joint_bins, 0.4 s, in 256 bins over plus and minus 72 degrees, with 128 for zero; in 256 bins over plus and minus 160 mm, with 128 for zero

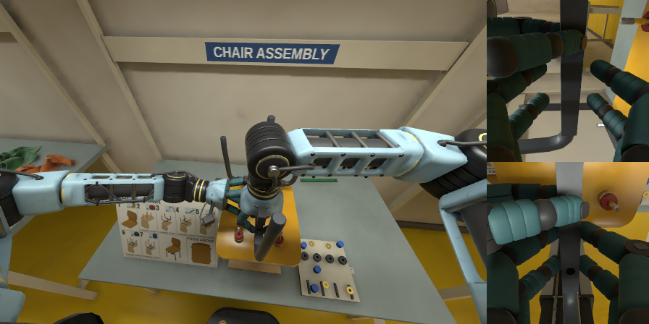R joints 98 23 -85 120 -79 93 9, 319 -13 1129, 0 0 -100, -1 -100 0, 11, tips 19 -12 130, 19 15 131, -19 15 131, -19 -12 131. L joints 89 57 -115 120 12 28 60, 383 -8 1125, -1 -99 -14, -3 14 -99, 38, tips 18 27 131, 19 -26 131, -19 -27 131, -19 27 131. Torso joints 800. Base. Camera 136 8 1504, 72 6 -70, 8 -100 0

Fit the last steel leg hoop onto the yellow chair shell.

128 128 128 128 128 128 128 0 128 128 128 128 128 128 128 128 128 128 128 128 133 137 123 129 123 136 132 86 128 128 128 128 128 128 128 128 128 128 128 128 128 128 128 128
